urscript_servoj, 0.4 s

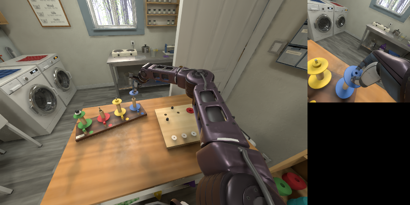R joints 102 43 -110 65 95 -42 42, 675 -240 181, 7 34 -94, 98 -21 0, 9, tips 13 24 105, 13 54 106, 5 37 56, -9 35 50, -18 34 45. Torso joints 637. Base. Head -32 39. Camera 124 -48 549, 65 -41 -64, -53 -85 0
servoj([1.7796, 0.7514, -1.9152, 1.1427, 1.6648, -0.7404, 0.7403])
rq_move(228)
set_thumb([0.013, 0.024, 0.105])
set_index([0.013, 0.054, 0.106])
set_middle([0.005, 0.037, 0.056])
set_ring([-0.009, 0.035, 0.050])
set_little([-0.018, 0.034, 0.045])
set_torso([0.637])
set_base([0.000, 0.000, 0.0000])
set_head([-0.5618, 0.6867])

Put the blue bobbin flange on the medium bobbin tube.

servoj([1.7716, 0.7183, -1.9370, 1.1110, 1.6799, -0.7154, 0.7413])
rq_move(255)
set_thumb([0.013, 0.031, 0.103])
set_index([0.014, 0.046, 0.104])
set_ring([-0.008, 0.034, 0.050])
set_little([-0.017, 0.034, 0.045])
set_torso([0.639])
set_base([0.000, 0.000, -0.0001])
set_head([-0.5605, 0.6866])
